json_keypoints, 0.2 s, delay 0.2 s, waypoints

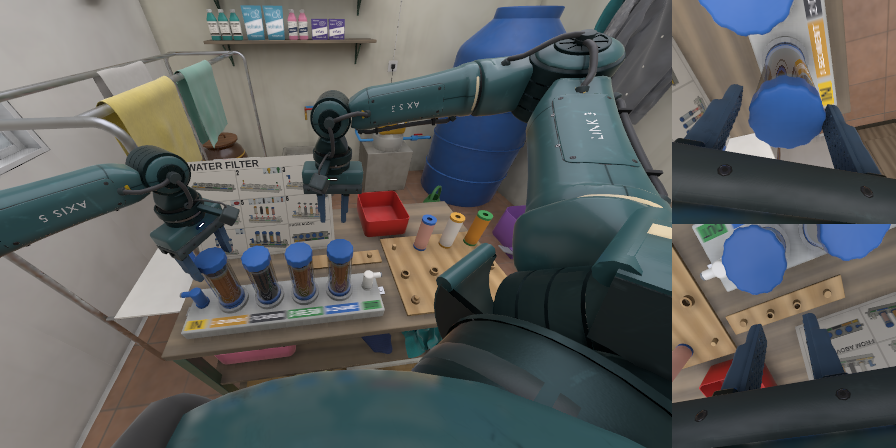R 415 -258 242, 0 0 -100, 57 82 0, 34. L 490 -3 190, 0 0 -100, -56 83 0, 71. Base. Head -35 42. Camera 98 -47 560, 61 -42 -67, -57 -82 0
{"right": {"points": [415.1, -258.2, 362.1, 399.2, -280.2, 242.2, 430.0, -236.0, 242.1]}, "left": {"points": [490.0, -2.9, 310.5, 463.9, 34.7, 190.6, 515.2, -40.5, 190.4]}, "base": [0.0, 0.0, 0.000], "head": [-0.603, 0.733]}

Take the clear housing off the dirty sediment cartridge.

{"right": {"points": [414.0, -258.1, 362.5, 398.9, -280.4, 242.5, 429.4, -236.0, 242.5]}, "left": {"points": [490.3, -3.3, 310.2, 488.8, 23.2, 190.2, 491.1, -29.6, 190.1]}, "base": [-0.2, 0.1, 0.000]}
